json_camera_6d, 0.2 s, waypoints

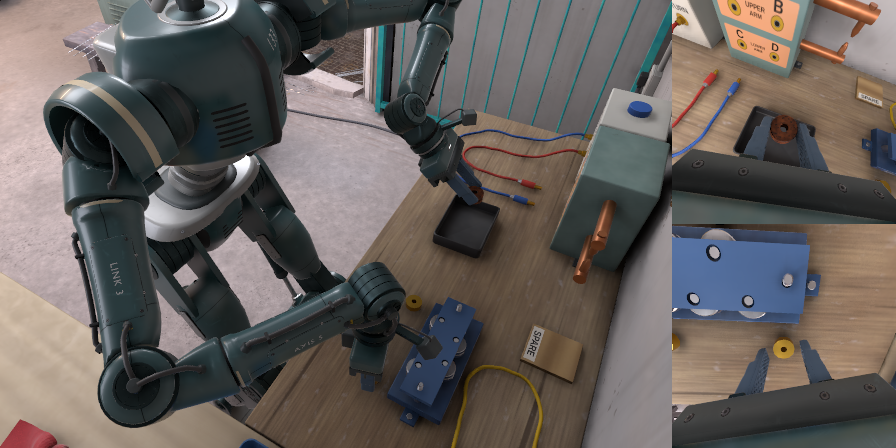R 57 234 798, 2 70 72, -26 70 -67, 44. L 267 -65 972, 68 65 33, -35 69 -64, 35. Base. Camera 768, -2 -70 -72
{"right": {"position": [0.057, 0.234, 0.798], "rotation": [0.966, 0.167, -0.196, -0.256, 0.696, -0.671], "gripper": 0.044}, "left": {"position": [0.267, -0.065, 0.972], "rotation": [0.647, -0.317, -0.694, -0.347, 0.687, -0.638], "gripper": 0.035}, "base": [0.000, 0.000, 0.000]}

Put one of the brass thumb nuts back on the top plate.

{"right": {"position": [0.057, 0.244, 0.808], "rotation": [0.966, 0.167, -0.197, -0.257, 0.696, -0.670], "gripper": 0.044}, "left": {"position": [0.267, -0.065, 0.972], "rotation": [0.646, -0.318, -0.694, -0.347, 0.687, -0.638], "gripper": 0.000}, "base": [0.000, 0.000, 0.000]}
